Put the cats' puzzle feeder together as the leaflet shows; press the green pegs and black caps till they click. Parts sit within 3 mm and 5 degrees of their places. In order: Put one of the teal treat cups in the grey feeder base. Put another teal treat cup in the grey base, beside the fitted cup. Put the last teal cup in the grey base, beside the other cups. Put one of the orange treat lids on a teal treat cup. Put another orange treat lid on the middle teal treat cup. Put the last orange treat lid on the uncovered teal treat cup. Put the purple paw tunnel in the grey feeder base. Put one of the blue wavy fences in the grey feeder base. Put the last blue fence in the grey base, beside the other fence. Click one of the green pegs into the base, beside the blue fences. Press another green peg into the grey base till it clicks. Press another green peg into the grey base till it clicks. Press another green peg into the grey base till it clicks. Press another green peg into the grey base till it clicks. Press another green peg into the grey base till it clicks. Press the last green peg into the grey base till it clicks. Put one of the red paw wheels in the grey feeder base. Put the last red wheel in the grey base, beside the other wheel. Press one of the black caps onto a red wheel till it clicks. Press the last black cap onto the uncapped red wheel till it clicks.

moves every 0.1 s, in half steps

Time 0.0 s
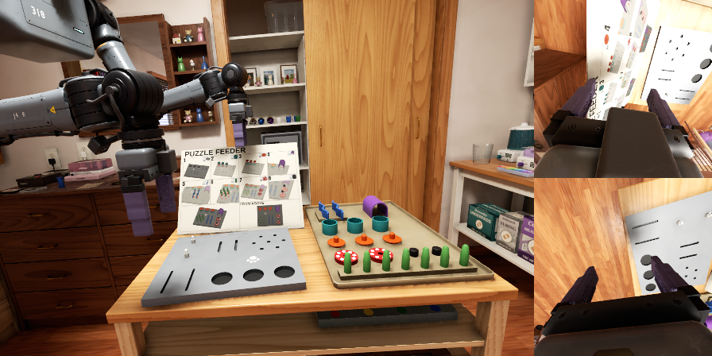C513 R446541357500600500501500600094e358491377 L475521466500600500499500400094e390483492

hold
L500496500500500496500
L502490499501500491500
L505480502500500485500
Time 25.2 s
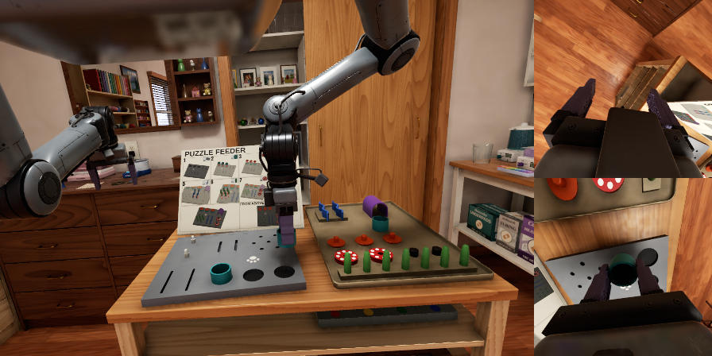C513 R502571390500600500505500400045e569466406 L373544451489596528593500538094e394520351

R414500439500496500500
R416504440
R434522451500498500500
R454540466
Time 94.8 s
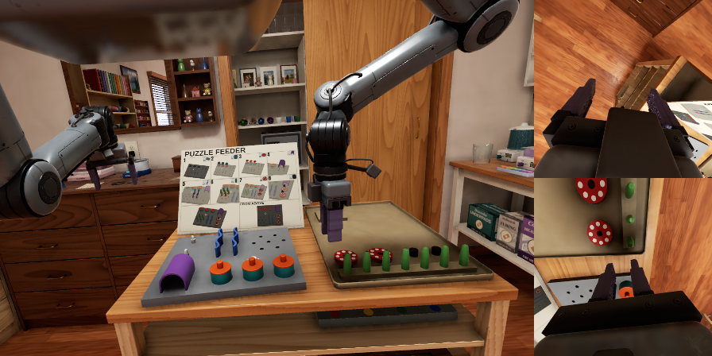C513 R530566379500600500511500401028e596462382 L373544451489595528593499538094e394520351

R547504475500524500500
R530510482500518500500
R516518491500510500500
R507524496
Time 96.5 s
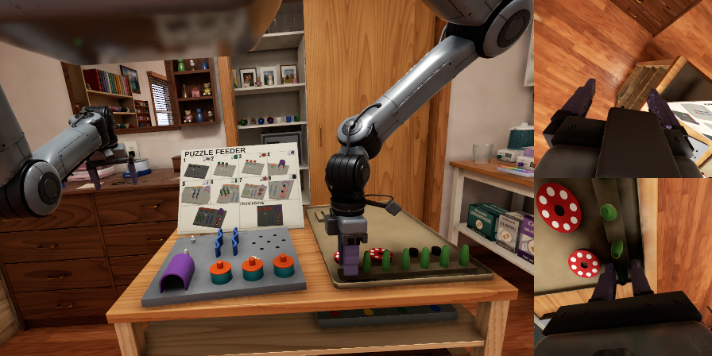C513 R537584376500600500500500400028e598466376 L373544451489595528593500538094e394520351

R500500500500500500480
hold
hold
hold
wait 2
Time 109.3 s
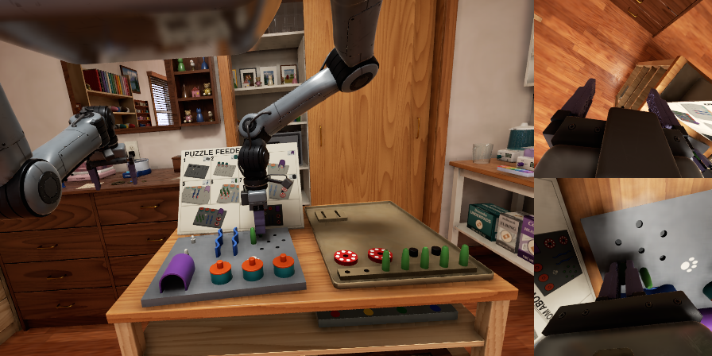C513 R487580424500600500507500400014e550474411 L373544451489595528593499538094e394520351

R500514500
R500516500
R500518500
R500514500
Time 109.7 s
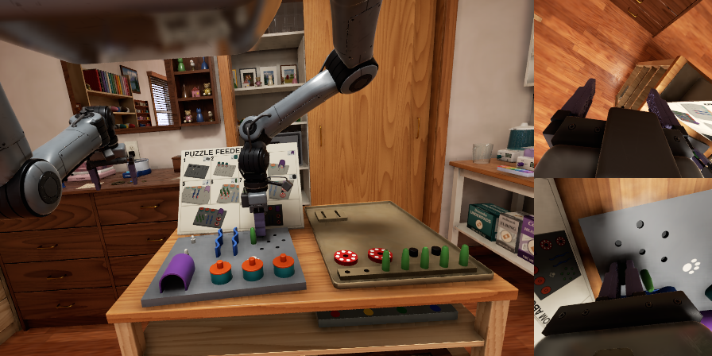C513 R487582424500600500507500400014e549475411 L373544451489595528593499538094e394520351

R500502500
R500500500
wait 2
R498500501500500500510
R498500501500500500509
hold
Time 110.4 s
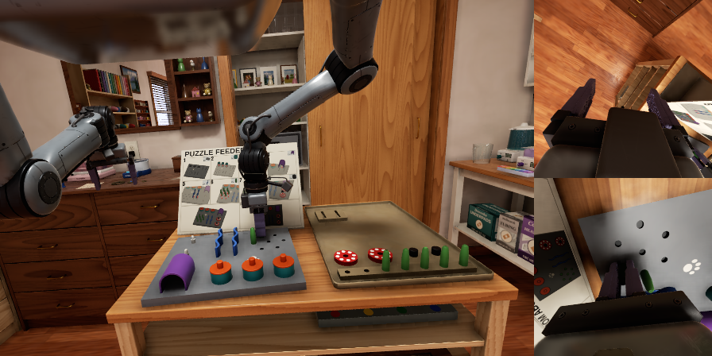C513 R487582424500600500507500400014e549475411 L373544451489595528593499538094e394520351

hold
hold
hold
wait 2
R502482499
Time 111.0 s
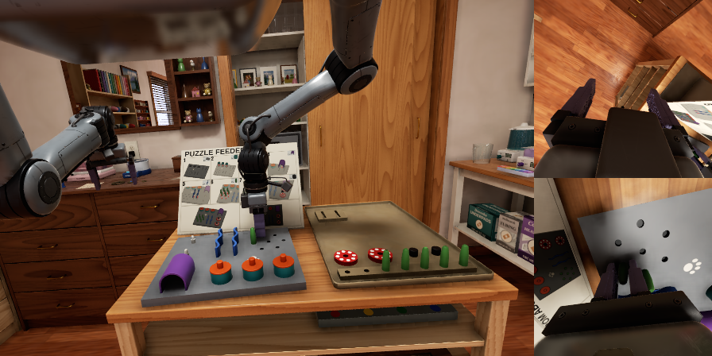C513 R487582424500600500507500400023e549475411 L373544451489595528593500538094e394520351

R502460499
R509438495
R521426485e537458505
R551444467500502500500e560464492
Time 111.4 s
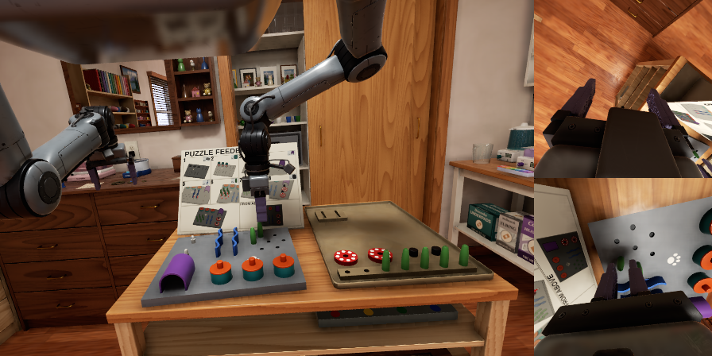C513 R490568422500600501507501400023e555469412 L373544451489595528593499538094e394520351

R576470449e581478472
R589490436497502499500e590486459
R591498436498504501505e589488449
R592500438e588486441
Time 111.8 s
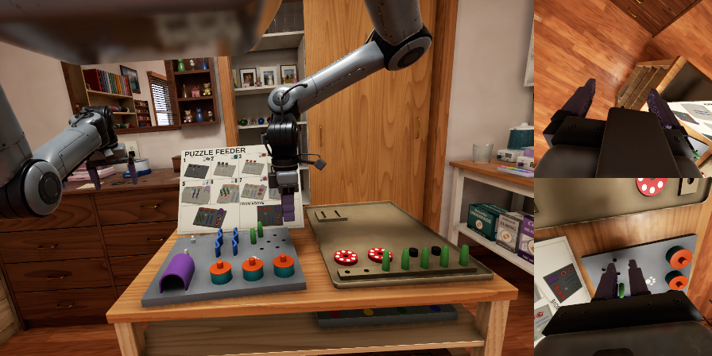C513 R510566408500600500504500400023e574465404 L373544451489595528593499538094e394520351

R591502436500502500500
R592502438
R592500438500502500500
R592500438500504500500
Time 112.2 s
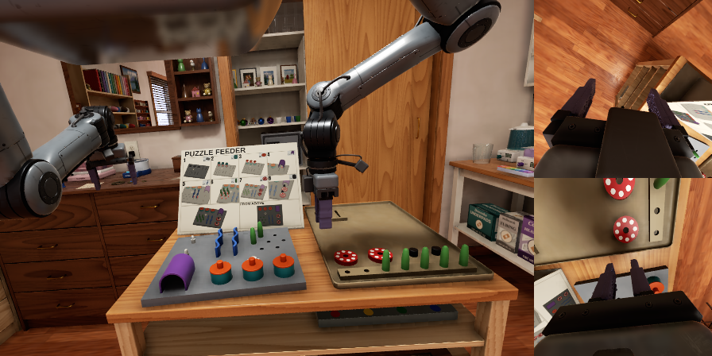C513 R530566394500600500502500400028e593461387 L373544451489595528593499538094e394520351

R589500436
R589500436500502500500
R590502438500502500500
R581504445500502500500
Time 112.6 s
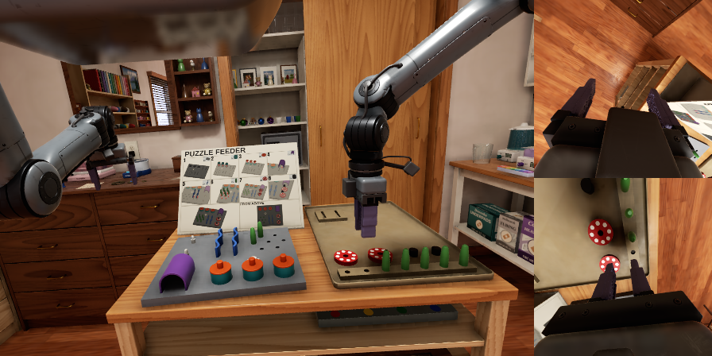C513 R550566381500600500501500400028e607453363 L373544451489596528593499538094e394520351

R567508454500502500500
R540518473
R514526491
R502520499
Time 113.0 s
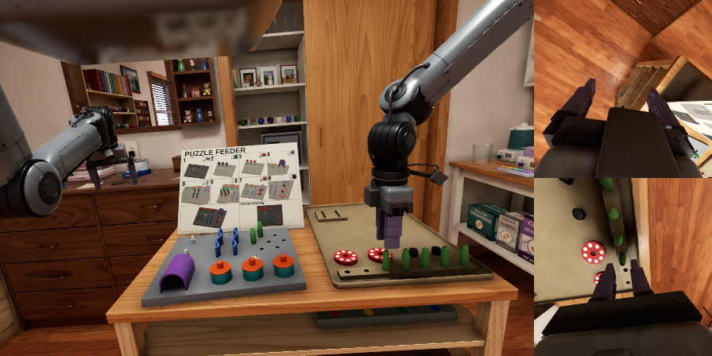C513 R557570376500600500500500400028e610449354 L373544451489595528593500538094e394520351

hold
hold
hold
R499514503
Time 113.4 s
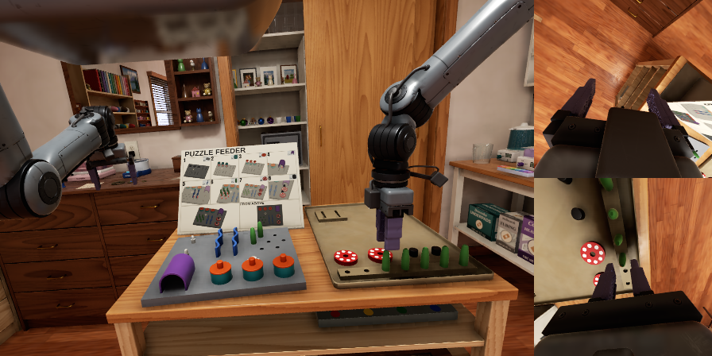C513 R557571376500600500500500400028e610449354 L373544451489595528593500538094e394520351

R499532503
R498546501
R500550500
R500542500e486522529
